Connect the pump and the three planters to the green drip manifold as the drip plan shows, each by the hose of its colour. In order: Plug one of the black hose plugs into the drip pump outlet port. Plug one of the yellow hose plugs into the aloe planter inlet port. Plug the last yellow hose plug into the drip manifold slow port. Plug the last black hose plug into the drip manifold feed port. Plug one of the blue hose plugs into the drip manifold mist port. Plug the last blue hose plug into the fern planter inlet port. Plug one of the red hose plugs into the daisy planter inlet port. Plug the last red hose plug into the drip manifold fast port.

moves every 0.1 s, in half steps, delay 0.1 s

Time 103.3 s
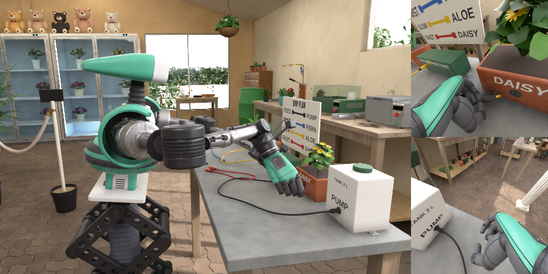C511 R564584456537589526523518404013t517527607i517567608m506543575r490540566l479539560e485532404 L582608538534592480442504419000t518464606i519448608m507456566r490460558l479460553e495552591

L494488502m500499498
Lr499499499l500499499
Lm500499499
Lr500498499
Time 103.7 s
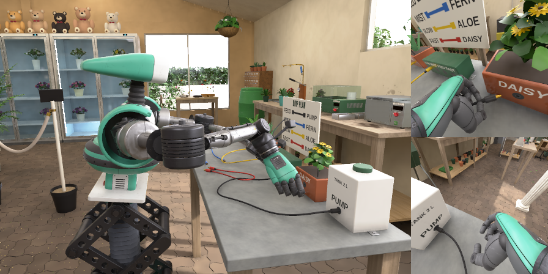C511 R564584456537589526523518404013t517527607i517567608m506543575r490540566l479539560e485532404 L581605538534592480442504419000t518464606i519448608m507455563r490458556l478458551e494552592

hold
L497498503501498502500
L486496517499488503500e499492509
L471492534495476504500e495490519
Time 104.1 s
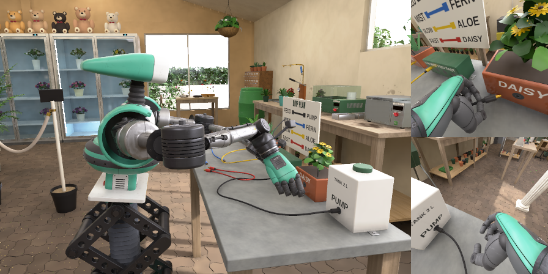C511 R564584456537589526523518404013t517527607i517567608m506543575r490540566l479539560e485532404 L581605539533592480443503418000t518464606i519448608m507455563r490457556l478458551e494551593

L460490550494468507500
L456488556494464507500t501486493i503513492
L455492558494462507500t501484491i503514490
L456494560492460508500t502482489i504516488
